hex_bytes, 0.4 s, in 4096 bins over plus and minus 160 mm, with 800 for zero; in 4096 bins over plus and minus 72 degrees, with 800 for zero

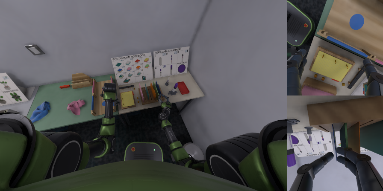R 173 777 472, -22 17 96, -97 0 -22, 6, tips 0 -12 146, 12 11 147, -12 11 147. L -265 747 438, 0 100 0, -55 0 83, 126, tips 0 75 145, 12 -74 147, -12 -74 147. Base. Head 2 58. Camera 1648, 0 85 52, 100 0 0

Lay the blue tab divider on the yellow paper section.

80080084C800800800F3C800800800800800800800800800800800800800800800000800800800800800800800800800800800800800800
